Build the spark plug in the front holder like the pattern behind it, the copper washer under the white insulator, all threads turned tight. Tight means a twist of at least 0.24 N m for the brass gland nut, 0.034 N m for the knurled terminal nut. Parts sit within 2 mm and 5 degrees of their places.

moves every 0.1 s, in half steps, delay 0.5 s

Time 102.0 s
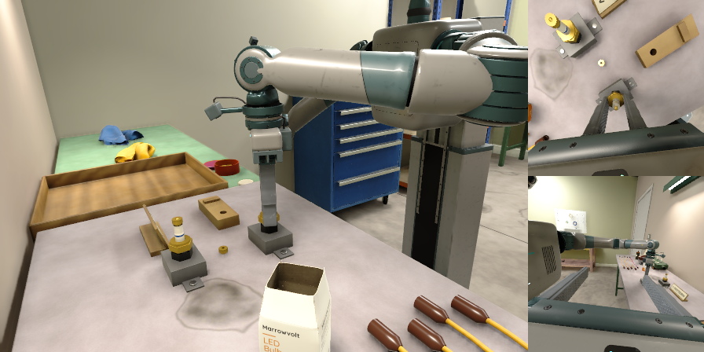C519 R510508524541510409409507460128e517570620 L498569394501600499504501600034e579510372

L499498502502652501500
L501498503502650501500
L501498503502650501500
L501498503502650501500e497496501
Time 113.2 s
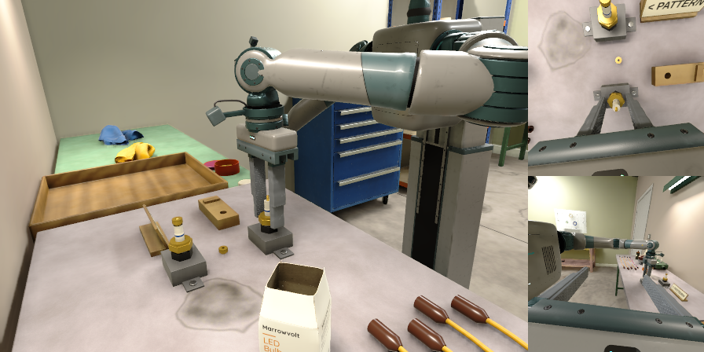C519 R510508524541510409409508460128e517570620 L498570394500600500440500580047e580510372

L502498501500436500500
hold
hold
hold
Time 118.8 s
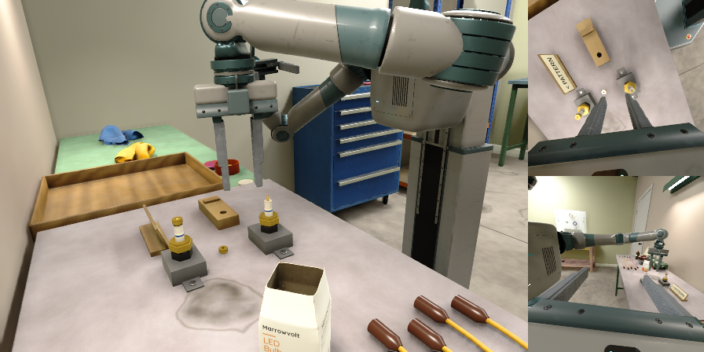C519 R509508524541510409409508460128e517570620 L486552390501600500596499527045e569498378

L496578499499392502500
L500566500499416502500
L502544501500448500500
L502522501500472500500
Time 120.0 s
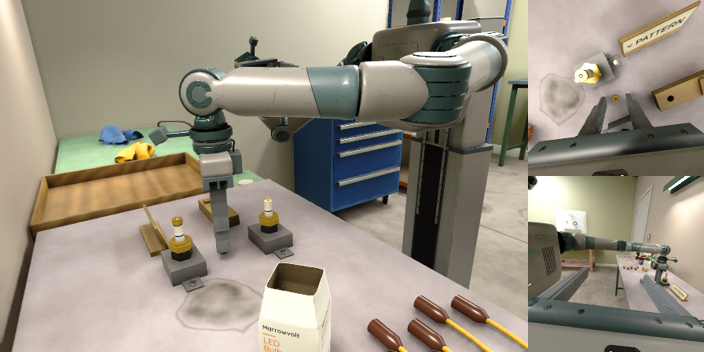C519 R510508524541510409409508460128e517570620 L476577387500600500479500598045e562511384

L502524501
L502520501
L502512501
hold
hold
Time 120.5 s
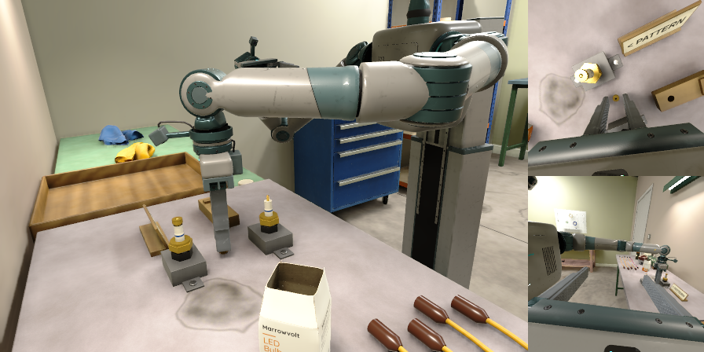C519 R510508524541510409409508460128e517570620 L476577387500600500479500598033e562511384

hold
hold
L504498501500500500478
hold
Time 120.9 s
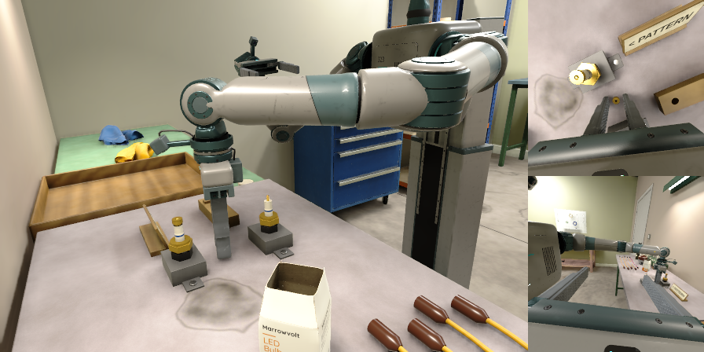C519 R509508524541510409409508460128e517570620 L476581387500600500479500598033e562513384

hold
hold
hold
hold
L502478501500482500500
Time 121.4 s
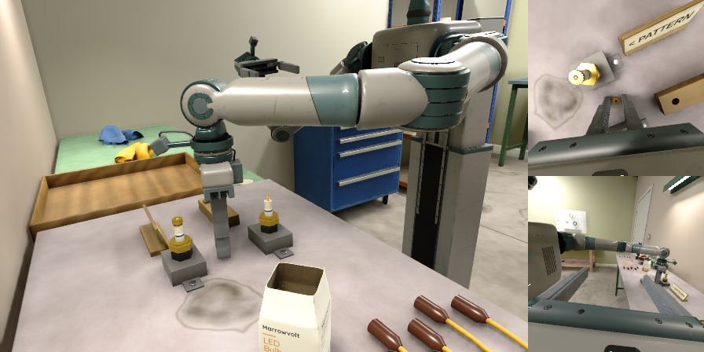C519 R510508524541510409409508460128e517570620 L476581387500600500479500598015e562513384

L504456501500462500500
L508432503500428500500
L513420505500402500500
L519418507500382500500
L524422509500372500500
L530428511501368498500
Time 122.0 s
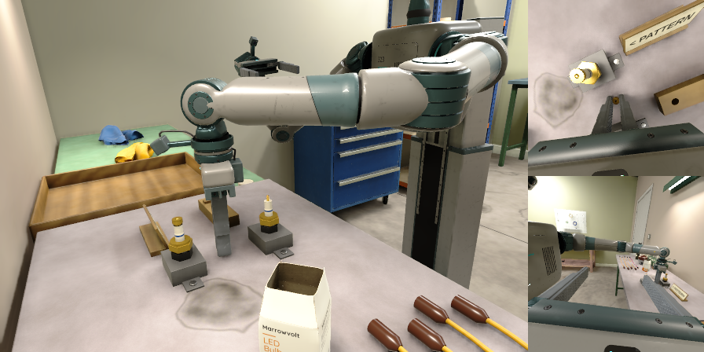C519 R509508524541510409409508460128e517570620 L477580387500600500475500597015e562513384

L536436513501366498500
L541442515501366498500
L547446517501366498500
L555452520503366499500
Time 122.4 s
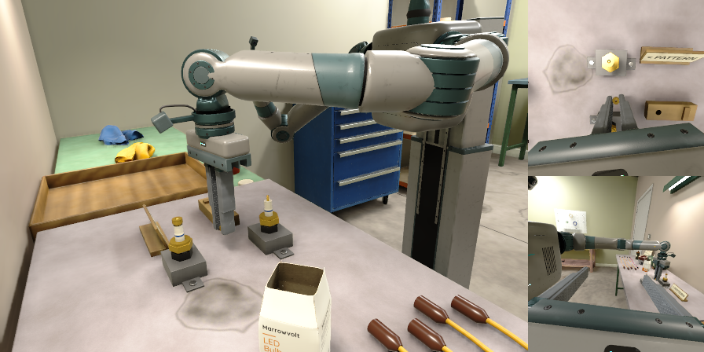C519 R510508524541510409409507460128e517570620 L478568387500600500432500573015e563508382

L562460522503368499500
L568474524501372498500
L570488525501384498500e546498472
L557504518501408498500
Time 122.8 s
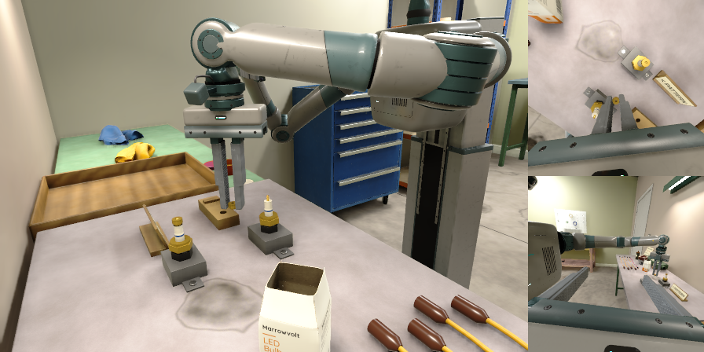C519 R510508524541510409409508460128e517570620 L483559389500600500401500511015e566505380

L538514514501434498500
L521514507
L509510505500482500500
L504502501
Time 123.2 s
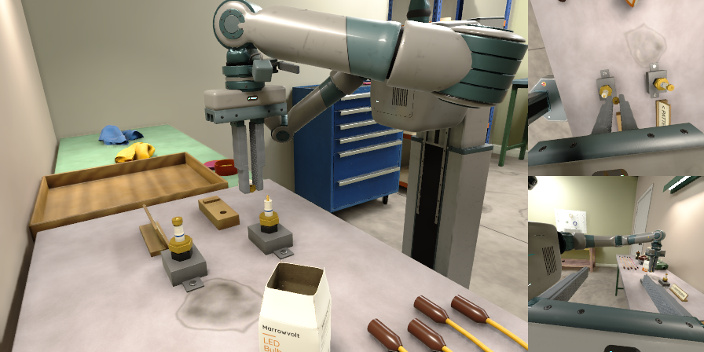C519 R510508524541510409409508460128e517570620 L492553392499600500417499445015e573503376

hold
hold
hold
hold
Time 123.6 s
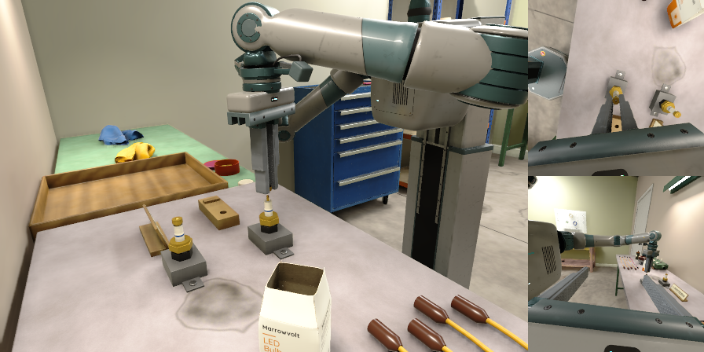C519 R510508524541510409409507460128e517570620 L498555394500600500441500419015e578504373

L502502501
L502506501
L502508501
L502510501
L502510501
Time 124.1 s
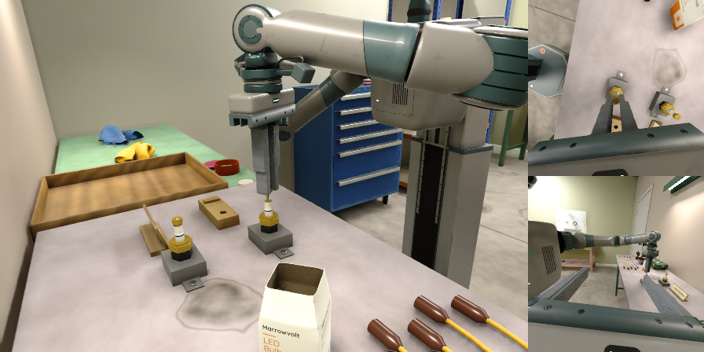C519 R510508524541510409409507460128e517570620 L498555394500600500442500418015e578504372

L501512503
L501512503
L501510503
L502506501
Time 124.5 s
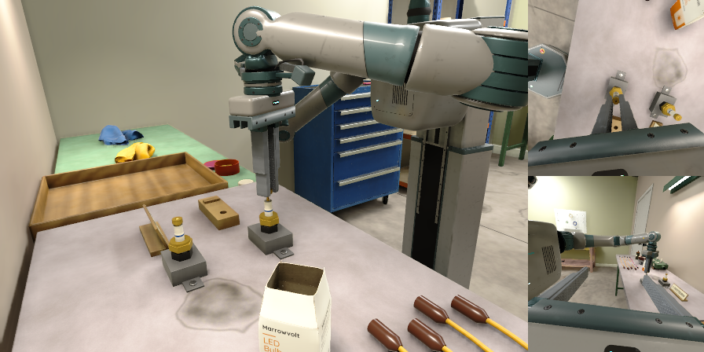C519 R510508524541510409409508460128e517570620 L498556394500600500442500418015e579504372

hold
hold
L502500501502542501500
L502500501500586500500
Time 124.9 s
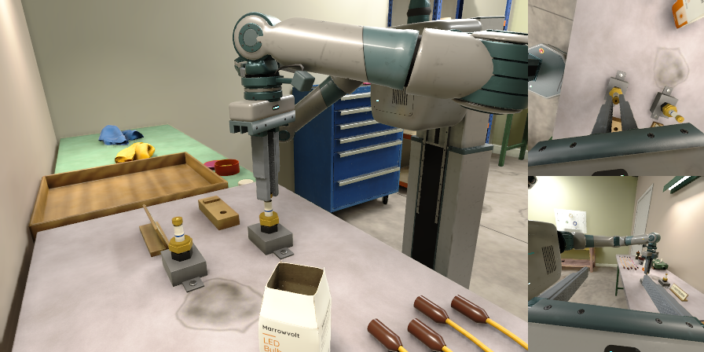C519 R510508524541510409409508460128e517570620 L498558394500600500442499418015e579505372

L502500501500622500500
L502500501500638500500
L502500501500644500500
L502500501500648500500
L502500501500648500500
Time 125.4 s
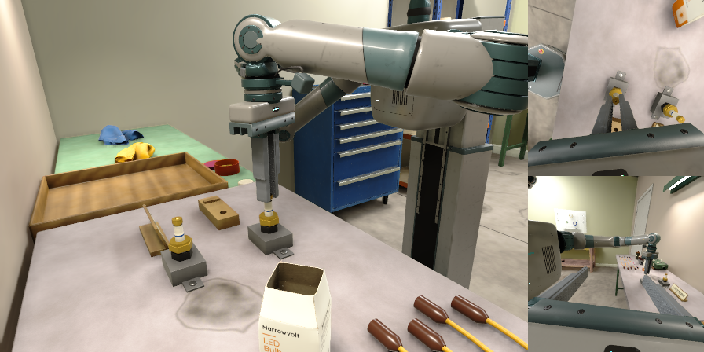C519 R510508524541510409409507460128e517570620 L498559394500600500439499420015e579506372

L502500501499648502500
L502500501499648502500
L502500501499648502500e500494500
L502500501499646502500
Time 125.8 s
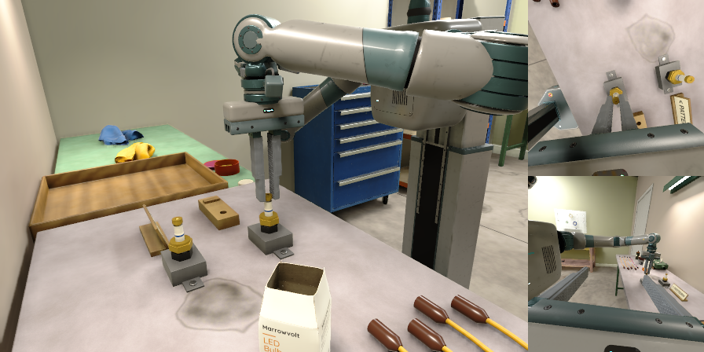C519 R510508524541510409409508460128e517570620 L498559394500600500403500475015e579506372

L502500501499646502500
L501500503499646502500
L501500503500646500500
L501500503500648500500
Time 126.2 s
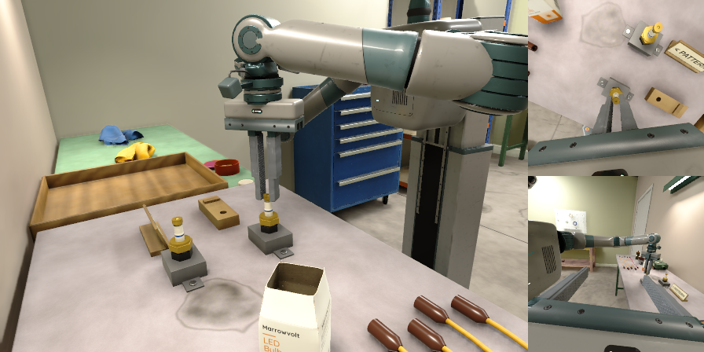C519 R510508524541510409409508460128e517570620 L498559394500600500409500542015e579506372

L501500503499648502500
L502500501499648502500
L502500501499646502500
L502500501499646502500
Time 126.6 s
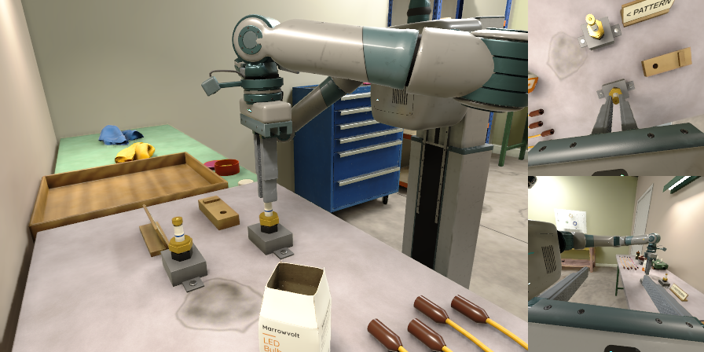C519 R510508524541510409409507460128e517570620 L498559394500600500474500597015e579505372

L502500501499646502500
L502500501499646502500e496494501
L502500501499646502500
L502500501499646502500
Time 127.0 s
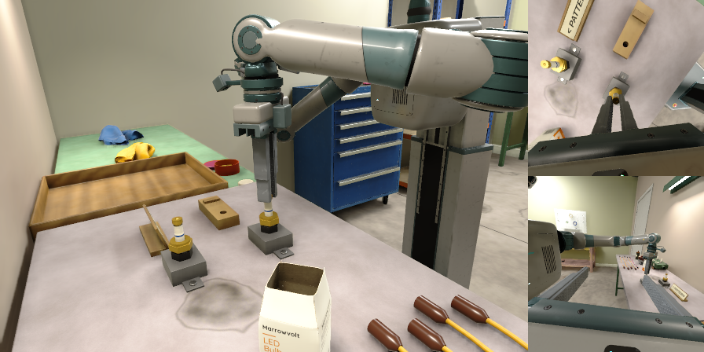C519 R510508524541510409409508460128e517570620 L498559394500600500550500586015e579505372

L502500501499648502500
L502500501499648502500
L502500501499648502500
L502500501499646502500
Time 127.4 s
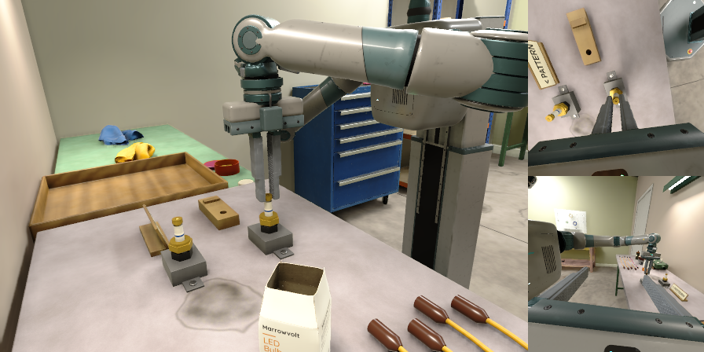C519 R510508524541510409409507460128e517570620 L498559394500600500596500526015e579505372

L502500501499646502500
L502500501499646502500e497498501
L502500501499640502500
L502500501500604500500
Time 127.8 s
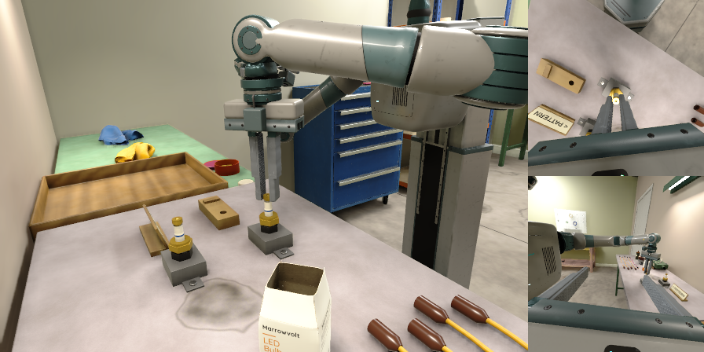C519 R510508524541510409409508460128e517570620 L498559394500600500587500451015e579504372

L502500501500562500500
hold
hold
hold
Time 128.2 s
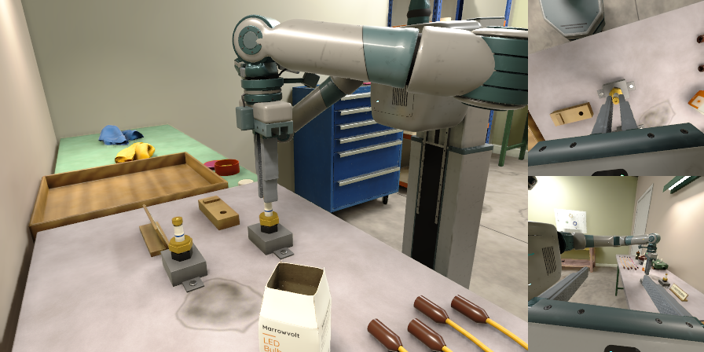C519 R510508524541510409409508460128e517570620 L498559394500600500528500404015e579504372

hold
L502500501500496500510
L502500501500486500508
L502498501500448500500
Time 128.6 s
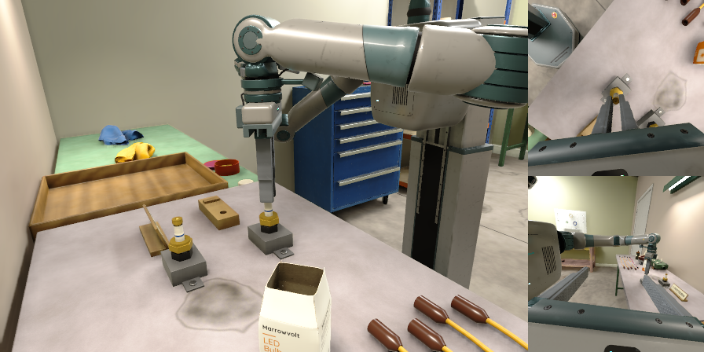C519 R510508524541510409409507460128e517570620 L498559394500600500483500401015e579504372

L501496503500404500500
L501496503500370500500
L501496503500354500500
L502498501500348500500e497498501
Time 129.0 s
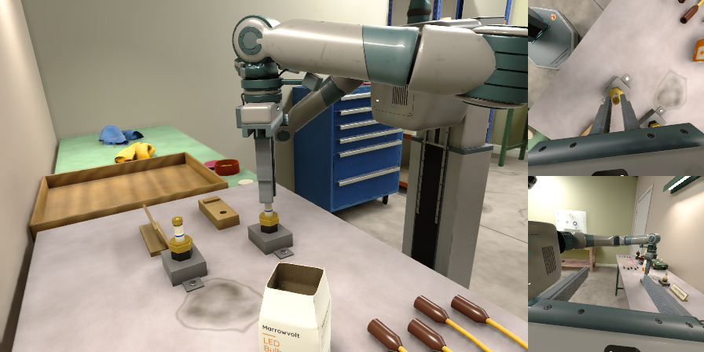C519 R510508524541510409409508460128e517570620 L498559394500600500482500402025e579504372

L502498501500344500500
L502498501500344500500
L502498501502344501500
L501498503502344501500
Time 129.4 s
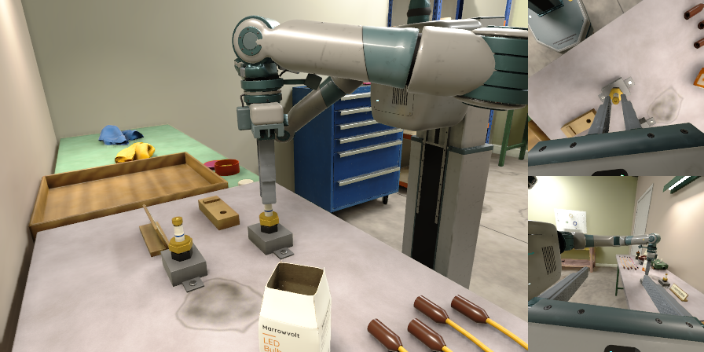C519 R510508524541510409409508460128e517570620 L498559394500600500520500402023e579504372

L502498501502342501500
L502498501501342498500
L502498501501344498500
L501498503500344500500
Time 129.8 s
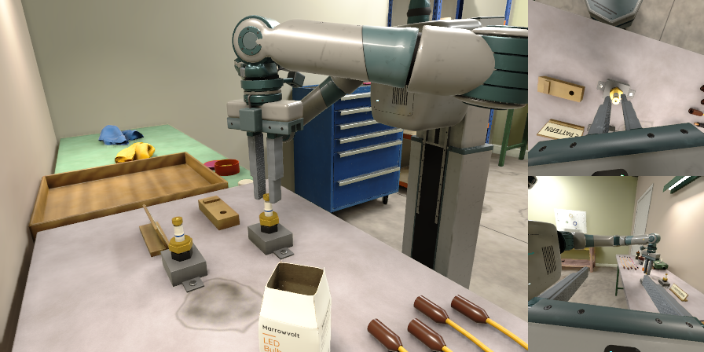C519 R510508524541510409409508460128e517570620 L498559394500600500585500448023e579504372

L501498503500344500500e497498501
L504498501500344500500
L504498501500344500500
L502496501500344500500
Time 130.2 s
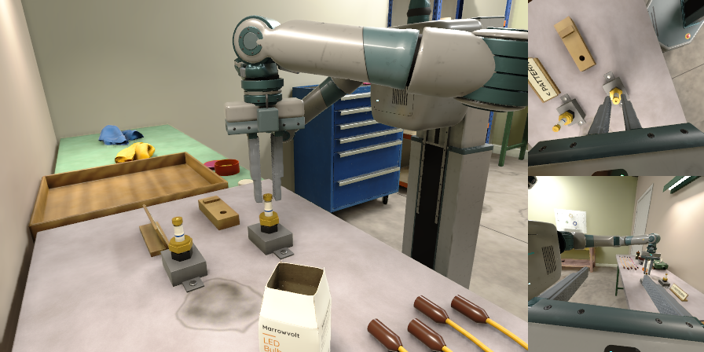C519 R510508524541510409409508460128e517570620 L498559394500600500596500528023e579505372

L502496501500344500500
L502498501500342500500
L502498501500342500500
L502498501500344500500
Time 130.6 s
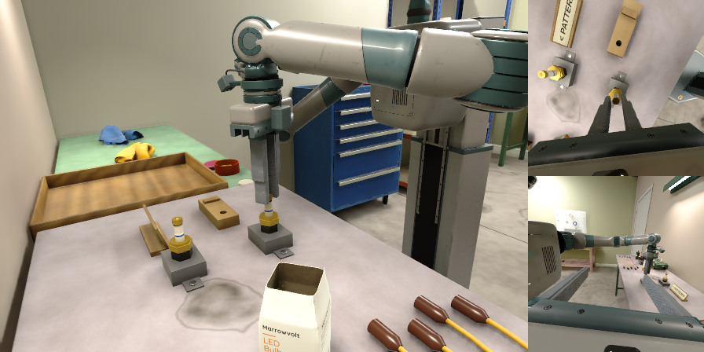C519 R510508524541510409409508460128e517570620 L498559394500600500544500590023e579505372

L501498503500344500500
L501498503500344500500e492500504
L502498501503344499500
L502498501503344499500
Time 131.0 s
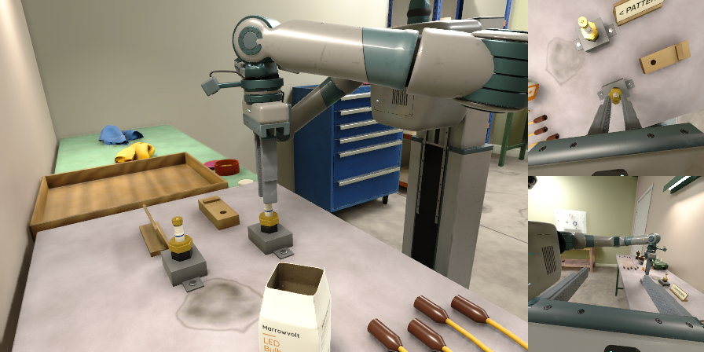C519 R510508524541510409409508460128e517570620 L498559394500600500464500593023e579505372

L502498501500344500500
L504498501500342500500
L504498501500350500500
L504498501500388500500
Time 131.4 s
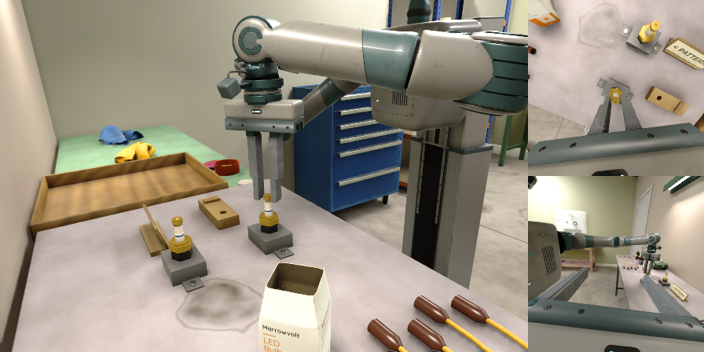C519 R510508524541510409409508460128e517570620 L498559394500600500407500536023e579506372

hold
hold
hold
hold
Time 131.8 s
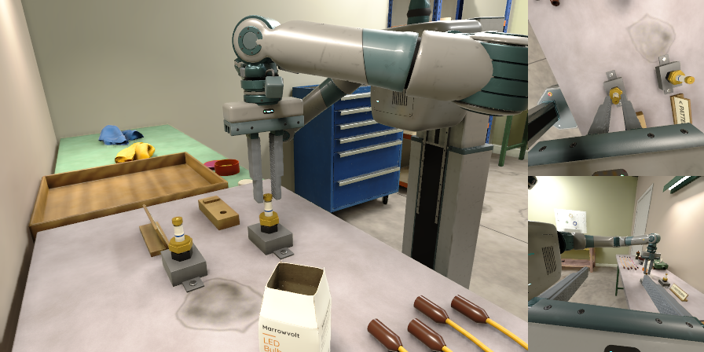C519 R510508523541510409409508460128e517570620 L498559394500600500410500455023e579506372

hold
L502498501500502500488
L502498501500512500500
L502498501500552500500
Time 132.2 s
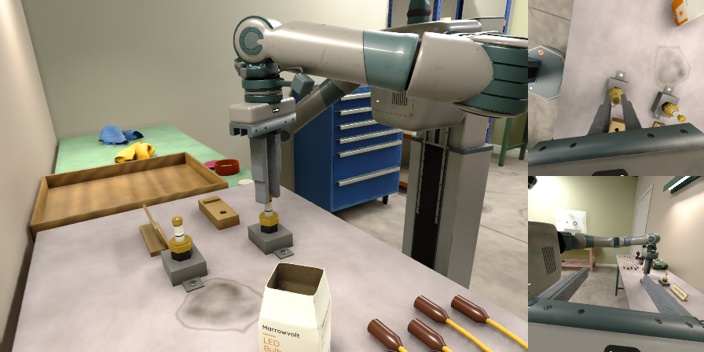C519 R510508524541510409409508460128e517570620 L498559394500600500441500419023e579507372

L501498503500596500500
L501498503500630500500e495492502
L501498503500646500500
L501498503499652502500
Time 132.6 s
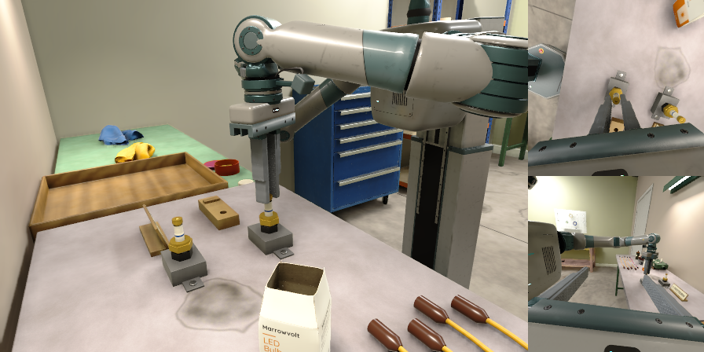C519 R510508524541510409409508460128e517570620 L498559394500600500442500419015e579507372

L502498501499656502500
L502498501499656502500
L502498501499656502500
L501498503499656502500
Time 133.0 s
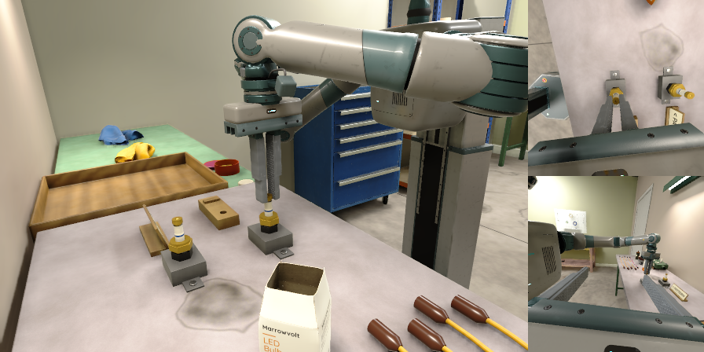C519 R510508523541510409409508460128e517570620 L498559394500600500411500455015e579506372

L501498503499656502500
L501498503499658502500
L502498501499658502500e500494500
L502498501499658502500
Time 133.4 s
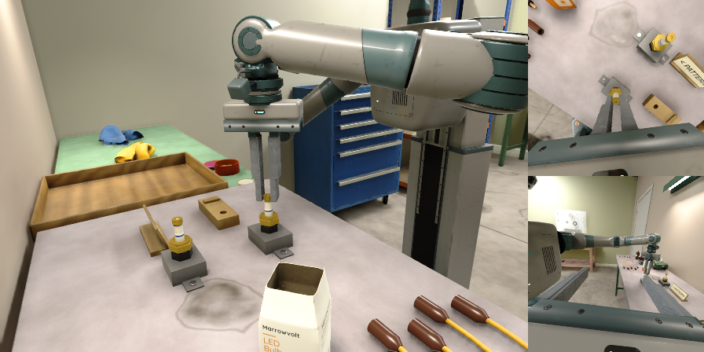C519 R510508524541510409409508460128e517570620 L498559394500600500406500534015e579505372

L502498501500656500500
L502498501500656500500
L502498501500656500500
L502498501500656500500
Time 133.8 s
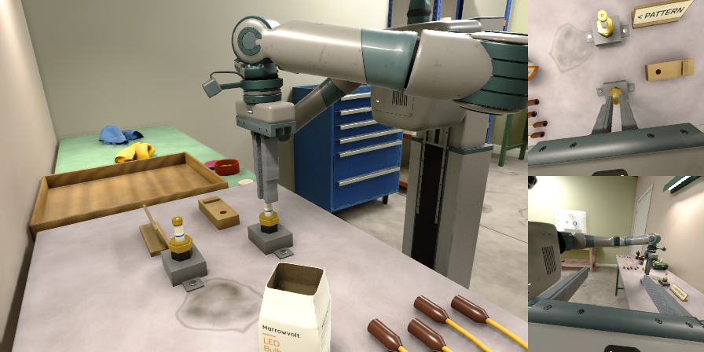C519 R510508523541510409409508460128e517570620 L498559394500600500462500593015e578506372

L502498501499656502500
L502498501499656502500
L502498501499656502500
L502496501500658500500
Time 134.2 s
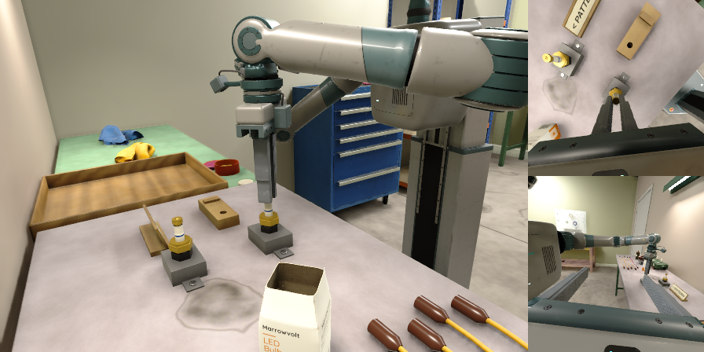C519 R510508524541510409409507460128e517570620 L498559394500600500543500590015e579505372

L502496501499658502500e493492502
L502496501499658502500
L502496501499656502500
L502496501499656502500
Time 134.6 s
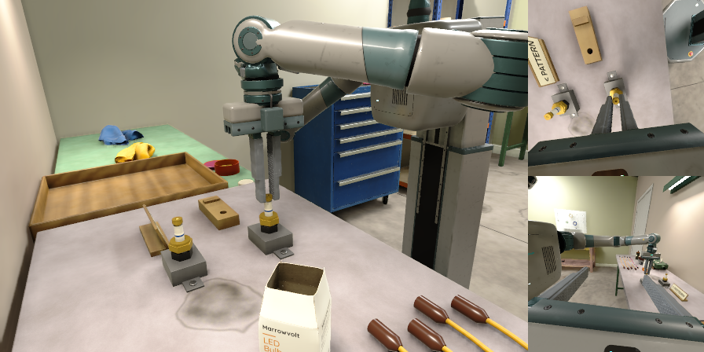C519 R510508524541510409409508460128e517570620 L498559394500600500596500529015e579505372

L502496501499656502500
L500496500499656502500
L500496500499650502500
L500496500499610502500
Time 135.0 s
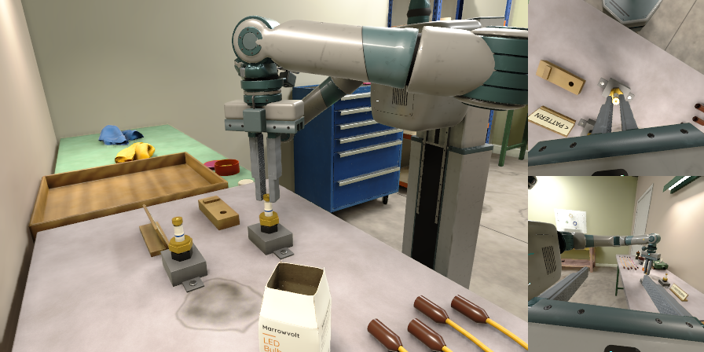C519 R510508524541510409409508460128e517570620 L498559394500600500586500448015e579504372

L500496500499566502500
hold
hold
hold
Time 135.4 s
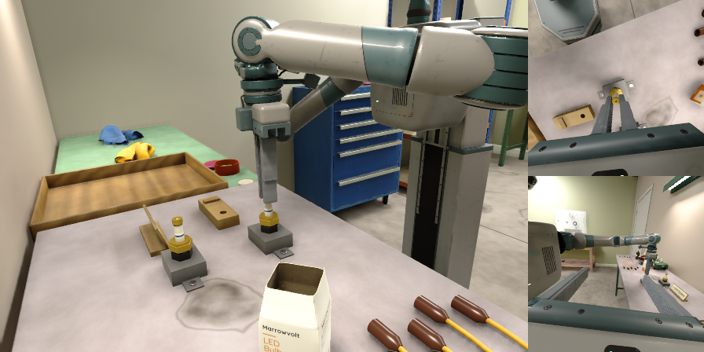C519 R510508524541510409409508460128e517570620 L498559394500600500520500402015e579504372

hold
L502496501499496502510
L502496501499486502508
L502496501500448500500
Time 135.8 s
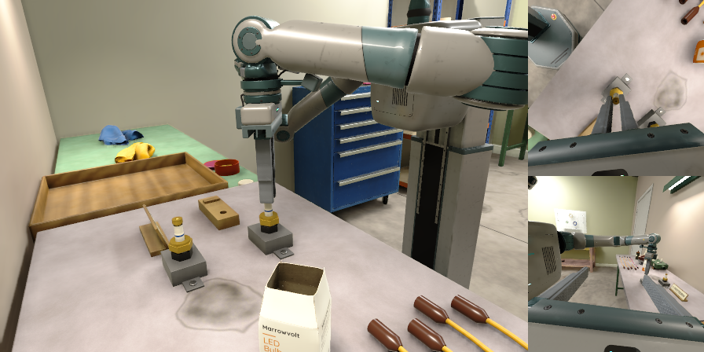C519 R510508524541510409409507460128e517570620 L498559394500600500482500402015e579504372

L501498503502404501500e497498501
L501500503502370501500
L501500503500352500500
L504498501501348498500
